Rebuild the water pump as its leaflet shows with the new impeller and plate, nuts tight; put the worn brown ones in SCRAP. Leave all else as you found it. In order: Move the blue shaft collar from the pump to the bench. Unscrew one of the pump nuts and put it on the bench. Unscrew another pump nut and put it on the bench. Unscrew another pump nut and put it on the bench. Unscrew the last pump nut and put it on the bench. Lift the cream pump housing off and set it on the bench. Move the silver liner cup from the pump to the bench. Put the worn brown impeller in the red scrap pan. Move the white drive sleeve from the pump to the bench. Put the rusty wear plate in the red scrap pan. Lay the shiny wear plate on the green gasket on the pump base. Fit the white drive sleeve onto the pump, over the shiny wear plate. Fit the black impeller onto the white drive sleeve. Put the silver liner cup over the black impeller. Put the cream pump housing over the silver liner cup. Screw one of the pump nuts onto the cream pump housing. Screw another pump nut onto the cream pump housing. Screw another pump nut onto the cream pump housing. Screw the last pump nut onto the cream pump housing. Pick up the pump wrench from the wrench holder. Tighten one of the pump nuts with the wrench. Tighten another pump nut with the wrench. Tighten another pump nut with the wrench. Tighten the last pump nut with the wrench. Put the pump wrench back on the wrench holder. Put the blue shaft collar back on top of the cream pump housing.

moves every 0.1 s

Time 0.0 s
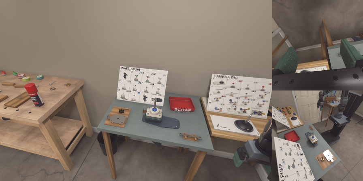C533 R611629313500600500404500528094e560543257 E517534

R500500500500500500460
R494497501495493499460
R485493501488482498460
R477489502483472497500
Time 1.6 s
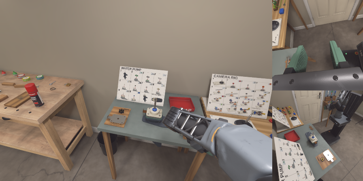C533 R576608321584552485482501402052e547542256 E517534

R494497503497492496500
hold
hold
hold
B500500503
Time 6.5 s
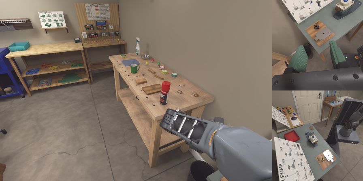C533 R575608321586550487485500401052e547542255 E517534

B512500500
B504500498
B500500491
B499500479
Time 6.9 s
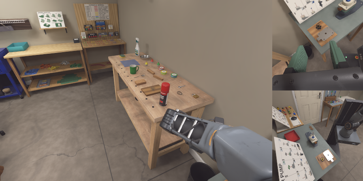C533 R575608321586550487485500401052e547542256 E517534

B500500467
R501500500 B500500457
B500500448
B499500440
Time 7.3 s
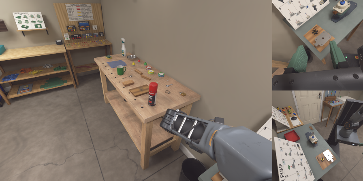C533 R575608321586550487485500401052e547542256 E517534

R501500500 B500500433
B500500427
B500500422
B500500419
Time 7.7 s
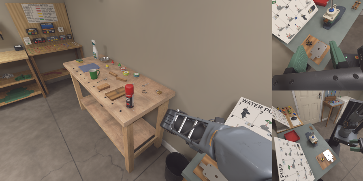C533 R575608321586550487485500401052e547542255 E517534

B500500417
R500500500500501500500 B500500416
B500500417
B500500421
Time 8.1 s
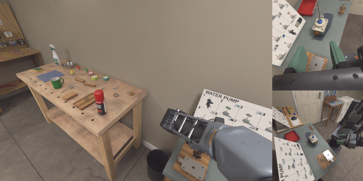C533 R575608321585550486484500401052e547542256 E517534

B500500425
B500500430
B500500437
B500500446
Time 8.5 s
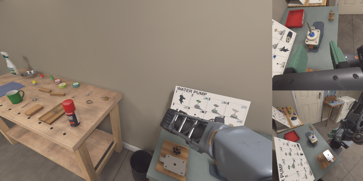C533 R575608321585550486484500401052e547542256 E517534

B500500455
B500500465
B500500475
R499500500500499500500 B500500486
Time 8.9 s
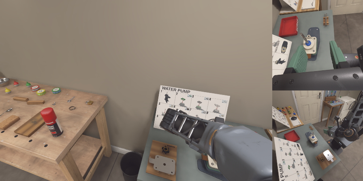C533 R575608321585550486484500401052e547542256 E517534

hold
hold
hold
R500501500 B500500500
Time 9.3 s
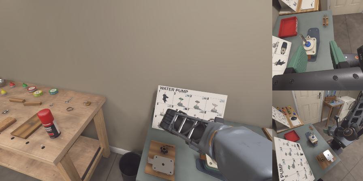C533 R575608321586550487485500401052e547542256 E517534

R500506500e500506500
R500514500e500514500
R500521500e500520500
R500526500e500522502
